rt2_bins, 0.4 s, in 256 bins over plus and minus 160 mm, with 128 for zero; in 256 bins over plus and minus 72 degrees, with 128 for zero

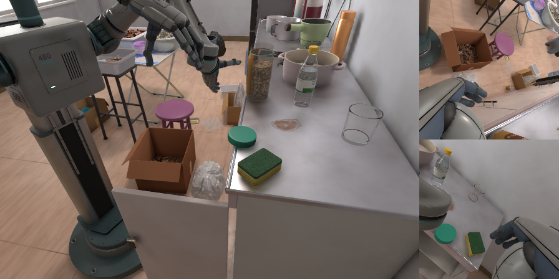R 581 32 1139, 0 0 -100, 90 44 0, 93, tips 15 -10 122, 21 103 119, 4 105 123, -13 105 119, -28 101 98. L 517 357 987, 27 92 -29, 72 1 70, 93, tips 15 14 120, 22 -108 117, 4 -109 121, -13 -110 117, -28 -106 95. Camera 940 -356 1317, -46 65 -60, 83 56 -3

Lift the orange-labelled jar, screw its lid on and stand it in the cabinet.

0 147 156 85 128 128 127 0 128 128 128 128 128 128 128 128 128 128 128 128 128 128 128 124 145 130 144 140 107 0 128 128 128 128 128 128 128 128 128 128 128 128 128 128 128
